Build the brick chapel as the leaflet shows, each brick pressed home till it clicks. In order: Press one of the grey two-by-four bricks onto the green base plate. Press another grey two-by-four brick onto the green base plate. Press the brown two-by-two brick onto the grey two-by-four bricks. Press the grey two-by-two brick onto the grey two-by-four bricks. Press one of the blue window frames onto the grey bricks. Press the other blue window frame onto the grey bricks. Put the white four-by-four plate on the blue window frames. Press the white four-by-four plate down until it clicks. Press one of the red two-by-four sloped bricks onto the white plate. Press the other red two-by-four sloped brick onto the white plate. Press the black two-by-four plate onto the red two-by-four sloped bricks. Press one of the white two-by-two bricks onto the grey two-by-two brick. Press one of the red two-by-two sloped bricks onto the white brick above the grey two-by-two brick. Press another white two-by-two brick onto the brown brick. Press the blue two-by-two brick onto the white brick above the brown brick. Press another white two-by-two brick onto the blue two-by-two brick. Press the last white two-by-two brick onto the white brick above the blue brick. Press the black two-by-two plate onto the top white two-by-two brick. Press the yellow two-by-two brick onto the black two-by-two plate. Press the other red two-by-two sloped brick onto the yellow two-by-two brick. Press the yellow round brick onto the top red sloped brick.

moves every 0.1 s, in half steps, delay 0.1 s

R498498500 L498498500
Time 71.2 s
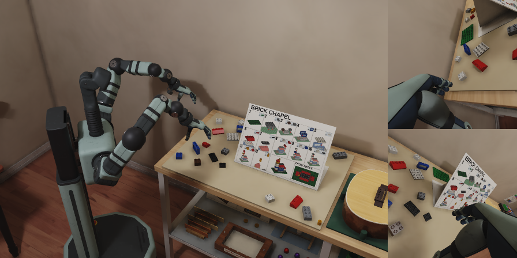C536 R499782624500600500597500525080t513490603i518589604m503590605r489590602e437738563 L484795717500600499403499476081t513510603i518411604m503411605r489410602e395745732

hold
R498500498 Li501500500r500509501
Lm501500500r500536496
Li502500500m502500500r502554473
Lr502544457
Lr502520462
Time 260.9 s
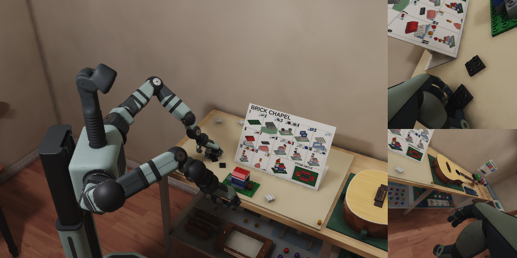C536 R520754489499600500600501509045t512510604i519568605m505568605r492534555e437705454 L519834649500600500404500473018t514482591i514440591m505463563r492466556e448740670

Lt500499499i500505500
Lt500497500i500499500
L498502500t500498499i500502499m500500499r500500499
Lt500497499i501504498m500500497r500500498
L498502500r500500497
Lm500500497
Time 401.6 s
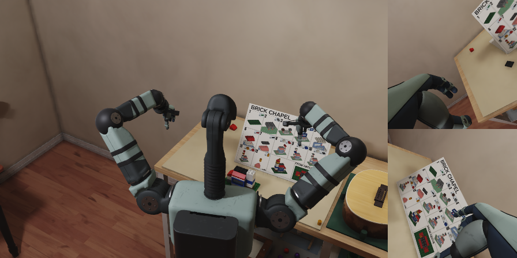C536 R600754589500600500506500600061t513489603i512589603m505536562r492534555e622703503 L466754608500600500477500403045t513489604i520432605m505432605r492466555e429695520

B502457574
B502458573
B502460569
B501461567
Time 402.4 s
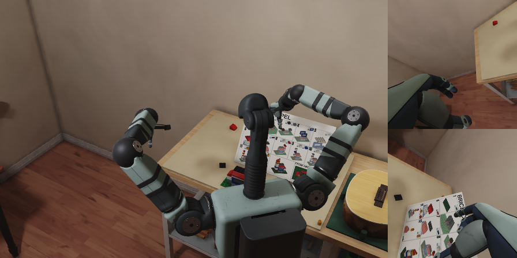C536 R580754615500600500464500593061t513489603i512589603m505536562r492534555e635703544 L450754578500600500519500402045t513489604i520432605m505432605r492466555e451695483

B500472548
B501476542
B501478538
B500480533
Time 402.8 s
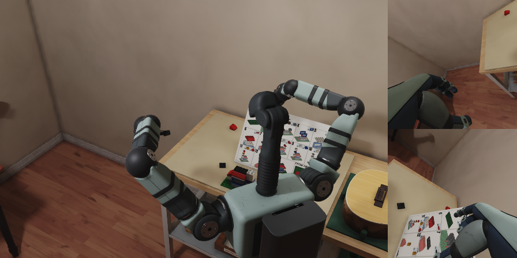C536 R570754622500600500452500587061t513489603i512589603m505536562r492534555e635703559 L447754567500600500533500405045t513489604i520432605m505432605r492466555e461695473

B500483529
B500487524
B500490518
B500492513
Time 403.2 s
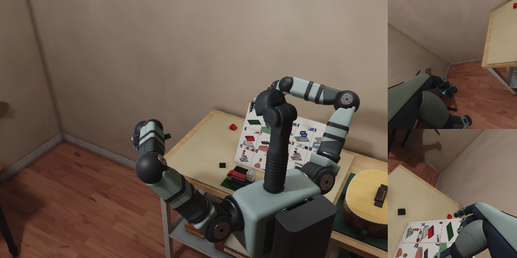C536 R565754625500600500444500583061t513489603i512589603m505536562r492534555e635703567 L447754560500600500540500408045t513489604i520432605m505432605r492466555e468695468

B500495507
hold
hold
hold
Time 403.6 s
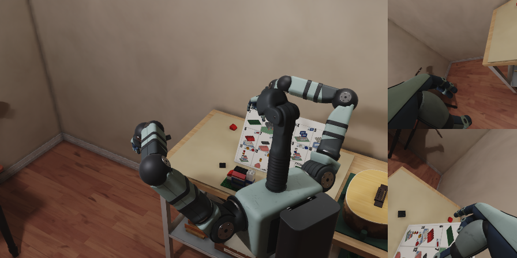C536 R563754626500600500443500582061t513489603i512589603m505536562r492534555e635703568 L447754559500600500542500409045t513489604i520432605m505432605r492466555e469695467

hold
hold
hold
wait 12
R490518500500506500500t500508501i500490499
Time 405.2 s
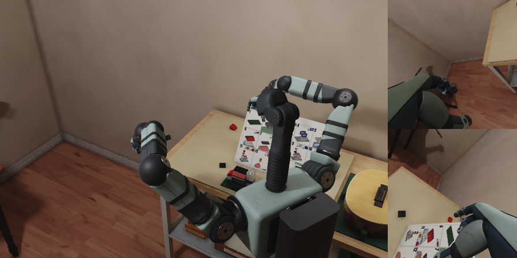C536 R563754626500600500443500582061t513489603i512589603m505536562r492534555e635703568 L446754558500600500542500409045t513489604i520432605m505432605r492466555e469695467

R477542505500514500500t500511498i500486495
R464564509500520500500t500513492i500486491
R455578514502524500500t500512488i500489489
R454584513502526500500t500510489i500496494
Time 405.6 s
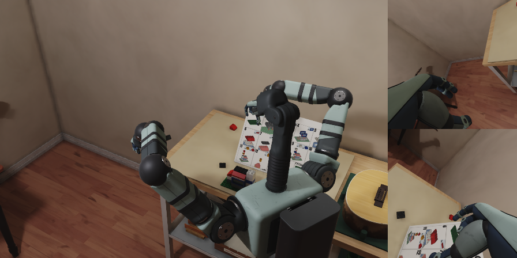C536 R557765627500600500453500588039t513503599i512573597m505536562r492534555e625704574 L446754558500600500542500409045t513489604i520432605m505432605r492466555e469695467

R454584511500526500500t500505494i501496497
R454584511500526500500t500504497
R454582511502526502500t500501500i500498499
R454584511502526502500t500508499i501491497m500500498r500500498
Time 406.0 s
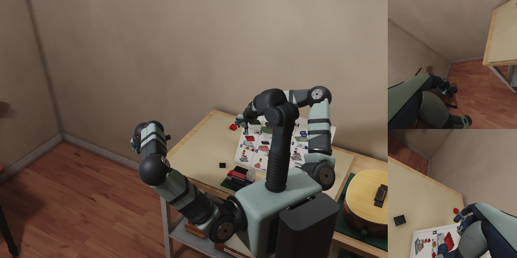C536 R546784630500600500472501596028t513511591i513568592m505536562r492534555e607708581 L446754558500600500542500409045t513489604i520432605m505432605r492466555e469695467

R454584513502526500500t500501500i500499500m500501500r500500501e408552531
R454586513502526500500i500501500r500500501
R455584514500526500500m500500501
R458582512500526500500
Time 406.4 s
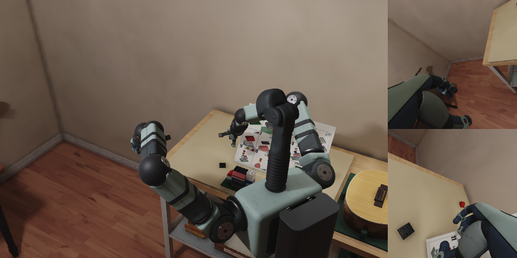C536 R536804634500600500492500600026t513513591i513566591m505537562r492534556e587720586 L446754558500600500542500409045t513489604i520432605m505432605r492466555e469695467

R462578509502522500500
R477558505502512500500
R494534501
R502514500
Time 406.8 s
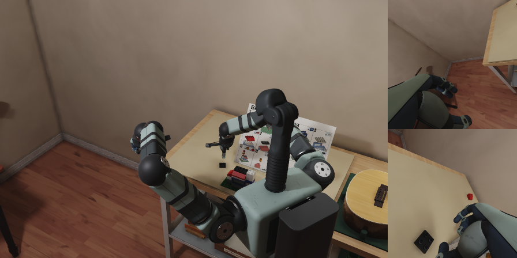C536 R528818636500600500505500600027t513512591i513566591m505537562r492534556e576731586 L446754558500600500542500409045t513489604i520432605m505432605r492466555e469695467

hold
hold
hold
R502500498
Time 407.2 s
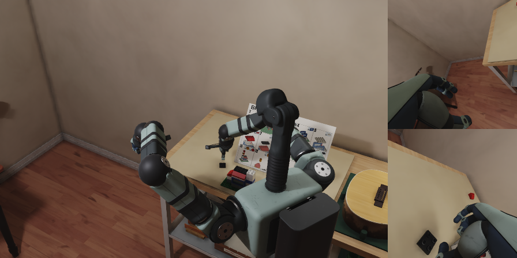C536 R529820636500600500505500600027t513512591i513566591m505537562r492534556e576731586 L446754558500600500542500409045t513489604i520432605m505432605r492466555e469695467

hold
hold
R503498496
hold
hold
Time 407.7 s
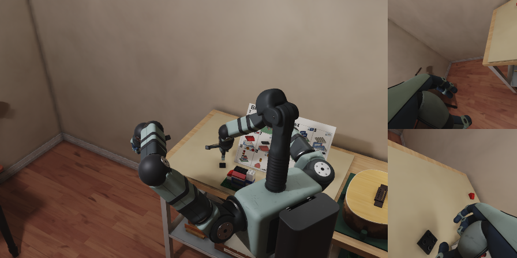C536 R529820635500600500505500600027t513512591i513566591m505537562r492534556e576731586 L446754558500600500542500409045t513489604i520432605m505432605r492466555e469695467

hold
R502512498
R503528496
R501544494
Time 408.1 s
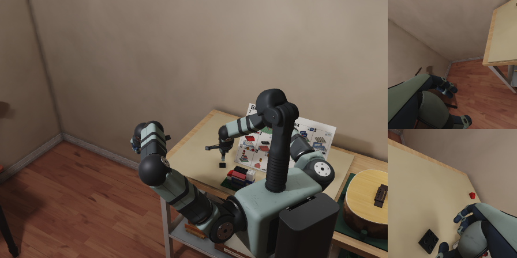C536 R529823635500600500505500600027t513512591i513566591m505537562r492534556e575733587 L446754558500600500542500409045t513489604i520432605m505432605r492466555e469695467

R501552492
R501546494
R503536496
R502522498
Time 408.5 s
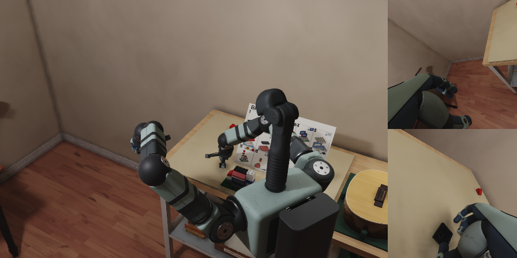C536 R528833634500600500505500600027t513512591i513566591m505537562r492534556e573739587 L446754558500600500542500409045t513489604i520432605m505432605r492466555e469695467

R502514498
hold
R502502498
hold
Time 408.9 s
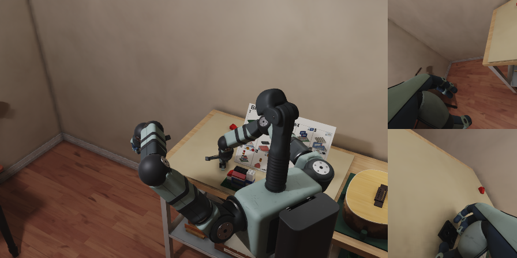C536 R528835634500600500505500600027t513512591i513566591m505537562r492534556e572741587 L446754558500600500542500409045t513489604i520432605m505432605r492466555e469695467

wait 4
R502496498
hold
hold
hold
Rt500504499i500497500
Rt501505499i501495500
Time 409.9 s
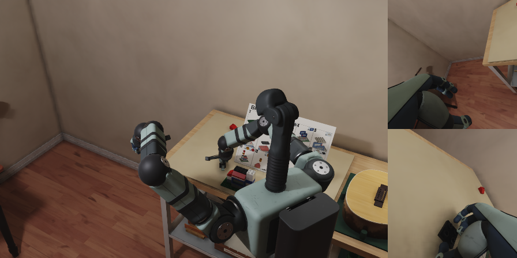C536 R528835634500600500505500600026t513513591i513566591m505537562r492534556e572741587 L446754558500600500542500409045t513489604i520432605m505432605r492466555e469695467

Rt501505500
Ri501495500
Ri500495500
Ri500495500
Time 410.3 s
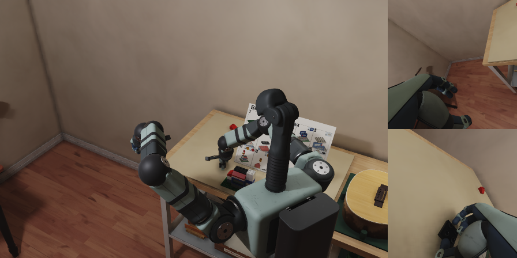C536 R528835634500600500505500600018t514518591i514559591m505537562r492534556e572741587 L446754558500600500542500409045t513489604i520432605m505432605r492466555e469695467

Rt500502500i500495501
Rt500500499i500499500
R502502498t500503499i501497499m500500499r500500499
Ri501497498m500500497r500500497
Rt500505499i500496498
Ri500495498m500500497
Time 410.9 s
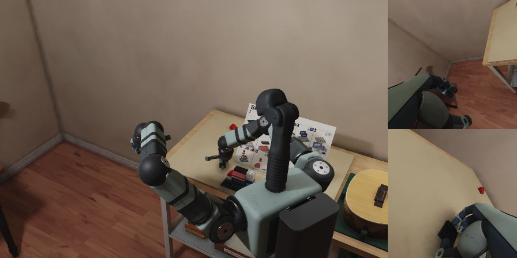C536 R528835634500600500505500600016t514518591i514558592m505537561r492534554e572741587 L446754558500600500542500409045t513489604i520432605m505432605r492466555e469695467

Rm500500498r500501498
Ri501494498m500500498
hold
Rt500506498i501492497m500500498r500500498
hold
Rt501507498i502491497m500500497r500500498
hold
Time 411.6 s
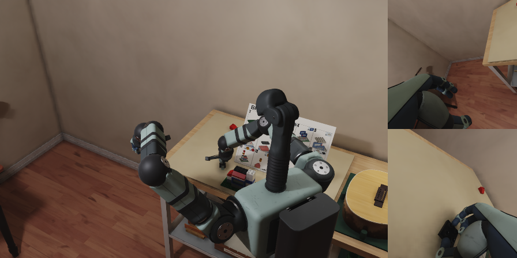C536 R528835634500600500505500600016t514519591i514558591m505537556r492535550e572741587 L446754558500600500542500409045t513489604i520432605m505432605r492466555e469695467

R502490500t501508498r500501498
R502472498m500501498
R507452491500504502500
R517432480500508502500
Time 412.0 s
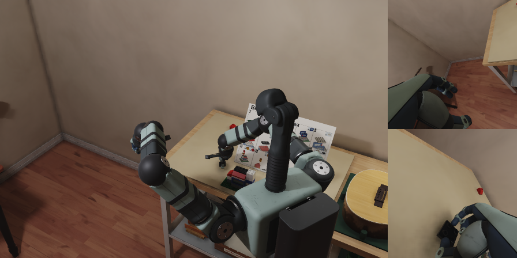C536 R529829633500600500506500600016t514518591i515557592m505538553r492536548e574736587 L446754559500600500542500409045t513489604i520432605m505432605r492466555e469695467

R527422466500514500500
R536420449500520500500
R543420440500524500500
R544422438500524500500e513430468
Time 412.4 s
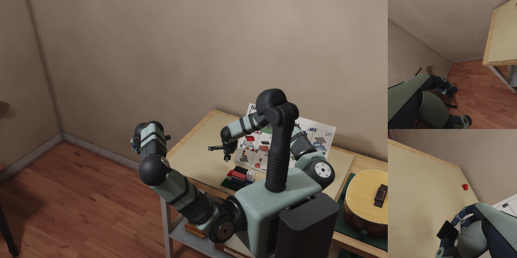C536 R536812623499600500519500598016t514518592i515558592m505538553r492536548e579722584 L446754558500600500542500409045t513489604i520432605m505432605r492466555e469695467

R546426434498526500500e503418450
R551436429498526500500e503418442
R554452423498526500500e503430442
R561474418498526500500e503448452
